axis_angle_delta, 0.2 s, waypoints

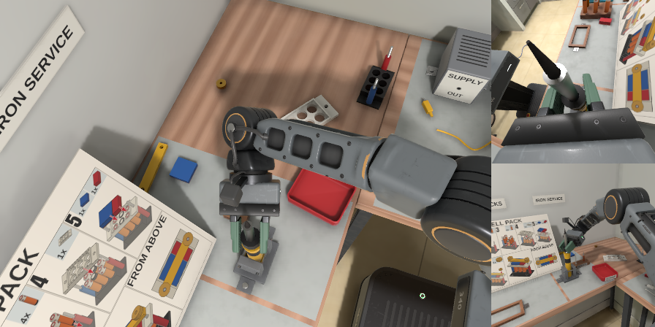R 573 12 174, -26 84 -47, 96 29 -1, 33. Camera 480 141 828, 21 -36 -91, -94 -34 -8

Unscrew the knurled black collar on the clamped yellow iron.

position: 0.1 0.1 0.1; rotation: 0.03 -0.05 -1.00 8.5; gripper: 4.8
